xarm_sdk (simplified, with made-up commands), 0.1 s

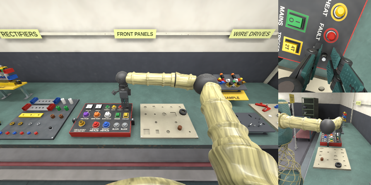R 749 -39 895, 0 0 -100, 98 -19 0, 22. Base. Head -12 38. Camera 123 -18 1483, 77 -16 -61, -21 -98 0
arm.set_servo_cartesian([748.6, -38.7, 894.6, 179.8, 0.0, 78.8])
arm.set_gripper_position(169)
base.move(0.0, 0.0, 0.0)
head.move(-12.0, 38.3)

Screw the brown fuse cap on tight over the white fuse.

arm.set_servo_cartesian([725.3, -70.7, 902.2, 179.8, 0.0, 84.2])
base.move(0.0, -0.3, 0.0)
head.move(-11.9, 38.3)
